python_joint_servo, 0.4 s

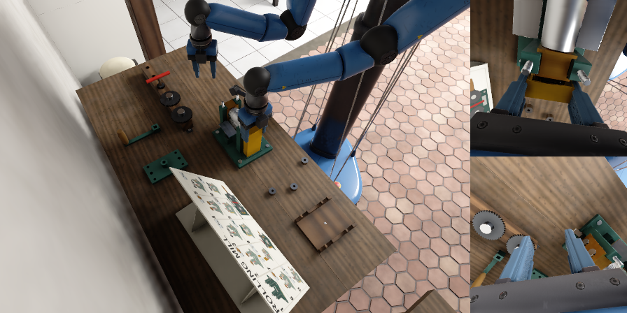R joints 45 3 111 0 -114 -70, 335 -469 190, 0 0 -100, -42 91 0, 48. L joints -49 38 48 0 -86 112, 451 -216 136, 0 -1 -100, -89 46 0, 58. Torso joints 833. Base. Camera 959 13 880, -45 -27 -85, -49 87 -1
right.servo_j([0.785, 0.051, 1.940, 0.005, -1.992, -1.221])
right.gripper.move(0.048)
left.servo_j([-0.858, 0.672, 0.835, 0.008, -1.506, 1.953])
left.gripper.move(0.058)
torso.move(0.833)
base.move(0.000, 0.000, 0.000)

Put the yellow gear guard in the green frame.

right.servo_j([0.778, 0.054, 1.932, 0.005, -1.987, -1.218])
left.servo_j([-0.859, 0.661, 0.869, 0.008, -1.519, 1.954])
left.gripper.move(0.073)
